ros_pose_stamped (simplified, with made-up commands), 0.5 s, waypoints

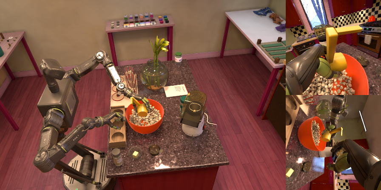R 472 -237 1197, 71 -7 -70, 34 91 25, 42, tips 15 19 124, 24 75 125, 6 76 125, -10 40 66, -21 39 59. L 605 -50 1124, 27 -51 -81, -92 10 -37, 67, tips 17 -6 125, 21 -88 126, 4 -89 125, -13 -90 121, -28 -85 109. Base. Camera 671 -1177 2267, -3 75 -66, 100 -2 -7
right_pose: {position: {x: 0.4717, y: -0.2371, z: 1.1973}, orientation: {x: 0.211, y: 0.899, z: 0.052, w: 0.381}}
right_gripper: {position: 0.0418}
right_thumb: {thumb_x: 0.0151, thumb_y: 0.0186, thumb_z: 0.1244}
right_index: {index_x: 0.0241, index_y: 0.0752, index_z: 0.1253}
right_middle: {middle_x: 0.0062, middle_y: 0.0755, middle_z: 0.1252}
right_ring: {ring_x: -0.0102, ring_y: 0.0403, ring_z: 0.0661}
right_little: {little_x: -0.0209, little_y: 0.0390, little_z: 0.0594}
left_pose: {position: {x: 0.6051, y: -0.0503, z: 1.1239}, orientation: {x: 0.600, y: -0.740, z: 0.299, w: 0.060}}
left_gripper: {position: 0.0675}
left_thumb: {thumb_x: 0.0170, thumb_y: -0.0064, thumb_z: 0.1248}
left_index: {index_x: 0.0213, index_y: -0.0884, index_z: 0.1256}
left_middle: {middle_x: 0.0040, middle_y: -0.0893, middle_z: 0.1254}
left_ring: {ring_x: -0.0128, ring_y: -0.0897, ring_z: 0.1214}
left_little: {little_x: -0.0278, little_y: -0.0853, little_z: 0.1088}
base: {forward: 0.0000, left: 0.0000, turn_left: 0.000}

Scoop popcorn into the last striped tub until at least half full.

right_pose: {position: {x: 0.4722, y: -0.2369, z: 1.1968}, orientation: {x: 0.211, y: 0.899, z: 0.052, w: 0.381}}
right_gripper: {position: 0.0422}
right_thumb: {thumb_x: 0.0152, thumb_y: 0.0180, thumb_z: 0.1244}
right_index: {index_x: 0.0241, index_y: 0.0750, index_z: 0.1253}
right_ring: {ring_x: -0.0104, ring_y: 0.0404, ring_z: 0.0657}
right_little: {little_x: -0.0212, little_y: 0.0390, little_z: 0.0596}
left_pose: {position: {x: 0.6011, y: -0.0522, z: 1.1299}, orientation: {x: 0.636, y: -0.743, z: 0.193, w: 0.080}}
left_gripper: {position: 0.0534}
left_thumb: {thumb_x: 0.0168, thumb_y: -0.0376, thumb_z: 0.1207}
left_index: {index_x: 0.0209, index_y: -0.0719, index_z: 0.1254}
left_middle: {middle_x: 0.0043, middle_y: -0.0801, middle_z: 0.1246}
left_ring: {ring_x: -0.0125, ring_y: -0.0855, ring_z: 0.1217}
left_little: {little_x: -0.0279, little_y: -0.0853, little_z: 0.1088}
base: {forward: 0.0001, left: 0.0001, turn_left: 0.000}
